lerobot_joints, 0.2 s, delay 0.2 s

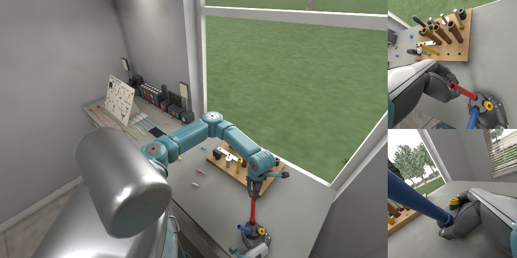R joints 55 15 -94 87 145 25 -14, 459 157 17, -3 93 -36, 100 4 0, 61, tips 15 8 124, 24 83 125, 6 84 125. L joints 91 53 -82 112 85 -102 154, 455 243 145, 2 -48 -88, 11 -87 48, 9, tips 15 -35 123, 24 -59 124, 6 -59 124. Torso joints 274. Base. Camera 286 -167 863, -11 75 -65, 99 9 -6
{"right_j1.pos": 55.2, "right_j2.pos": 14.7, "right_j3.pos": -93.5, "right_j4.pos": 86.7, "right_j5.pos": 145.1, "right_j6.pos": 25.2, "right_j7.pos": -13.8, "right_grip.pos": 63, "right_thumb_x.pos": 15.1, "right_thumb_y.pos": 8.1, "right_thumb_z.pos": 124.2, "right_index_x.pos": 23.9, "right_index_y.pos": 83.4, "right_index_z.pos": 125.2, "right_middle_x.pos": 6.1, "right_middle_y.pos": 84.4, "right_middle_z.pos": 125.2, "left_j1.pos": 91.4, "left_j2.pos": 53.1, "left_j3.pos": -81.6, "left_j4.pos": 111.9, "left_j5.pos": 84.8, "left_j6.pos": -102.4, "left_j7.pos": 154.1, "left_grip.pos": 10, "left_thumb_x.pos": 15.3, "left_thumb_y.pos": -34.6, "left_thumb_z.pos": 123.3, "left_index_x.pos": 23.6, "left_index_y.pos": -58.9, "left_index_z.pos": 124.4, "left_middle_x.pos": 5.9, "left_middle_y.pos": -58.8, "left_middle_z.pos": 124.3, "t1.pos": 273.6, "forward.pos": 0.0, "left.pos": 0.0, "turn_left.pos": 0.0}

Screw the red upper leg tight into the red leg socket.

{"right_j1.pos": 55.3, "right_j2.pos": 14.7, "right_j3.pos": -93.6, "right_j4.pos": 86.6, "right_j5.pos": 145.2, "right_j6.pos": 25.2, "right_j7.pos": -13.8, "right_grip.pos": 48, "right_thumb_x.pos": 16.0, "right_thumb_y.pos": 29.0, "right_thumb_z.pos": 122.2, "right_index_x.pos": 24.0, "right_index_y.pos": 74.4, "right_index_z.pos": 124.3, "right_middle_x.pos": 5.4, "right_middle_y.pos": 73.5, "right_middle_z.pos": 123.2, "left_j1.pos": 92.2, "left_j2.pos": 56.6, "left_j3.pos": -83.4, "left_j4.pos": 118.2, "left_j5.pos": 78.4, "left_j6.pos": -97.3, "left_j7.pos": 145.2, "left_grip.pos": 0, "left_thumb_x.pos": 17.2, "left_thumb_y.pos": -49.8, "left_thumb_z.pos": 118.5, "left_index_x.pos": 22.3, "left_index_y.pos": -51.9, "left_index_z.pos": 122.6, "left_middle_x.pos": 5.7, "left_middle_y.pos": -51.5, "left_middle_z.pos": 121.5, "t1.pos": 273.6, "forward.pos": 0.0, "left.pos": 0.0, "turn_left.pos": 0.0}
